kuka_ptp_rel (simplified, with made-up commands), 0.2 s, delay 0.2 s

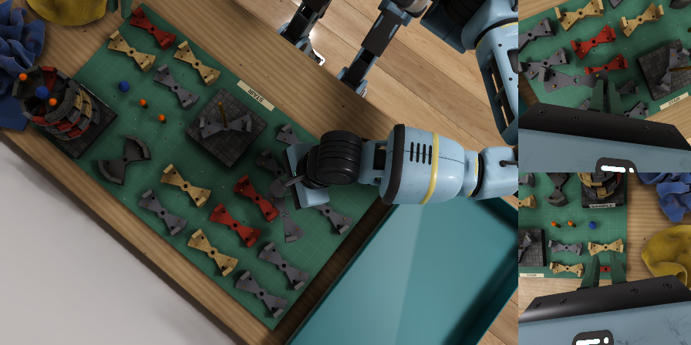R joints 137 69 -90 128 85 -81 -132, 481 -289 160, 42 9 -90, 20 -98 0, 18. L joints 140 50 -106 112 -91 61 26, 554 186 110, 34 -26 -90, -61 -80 0, 7. Torso joints 345. Base. Camera 689 250 1080, -14 -12 -98, -63 77 -1

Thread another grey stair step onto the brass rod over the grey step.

L: PTP_REL {A1 -0.17, A2 -0.97, A3 2.30, A4 -0.85, A5 4.42, A6 1.32, A7 -8.55}
L: GRIP(0.0)
